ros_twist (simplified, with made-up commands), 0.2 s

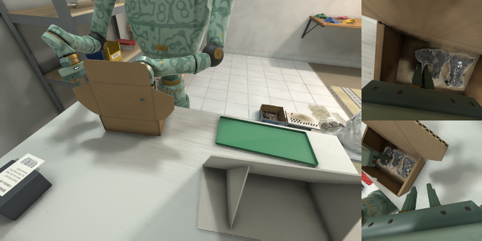R 422 -222 931, 14 35 -93, 76 -64 -13, 26. L 406 2 833, 16 -1 -99, 9 -100 2, 4. Base. Camera 903 255 1297, -73 -15 -66, -22 98 1

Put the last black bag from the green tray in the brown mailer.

right_twist: {linear: {x: 0.000, y: 0.000, z: 0.000}, angular: {x: 0.00, y: 0.00, z: 0.00}}
right_gripper: {position: 0.026}
left_twist: {linear: {x: -0.001, y: -0.002, z: 0.000}, angular: {x: 0.00, y: 0.00, z: 0.00}}
left_gripper: {position: 0.000}
cmd_vel: {linear: {x: 0.000, y: 0.000}, angular: {z: 0.00}}
